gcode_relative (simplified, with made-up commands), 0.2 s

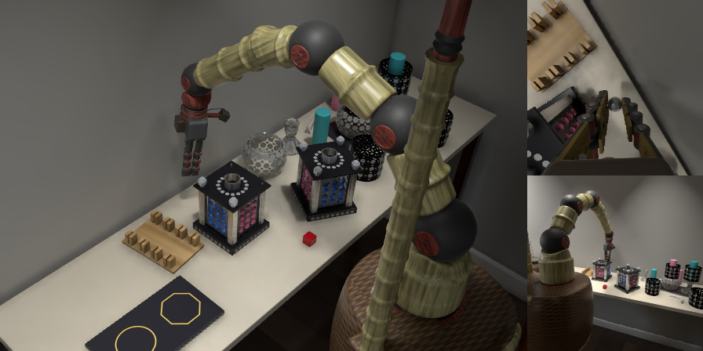R 718 224 896, 5 9 -99, 97 -22 3, 21. Base. Camera -546 820 2056, 63 -42 -65, -52 -85 5

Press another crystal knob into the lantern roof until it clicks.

G91 G1 X-6.7 Y-9.4 Z46.6 A0.2 B0.5 C0.0 S0.2
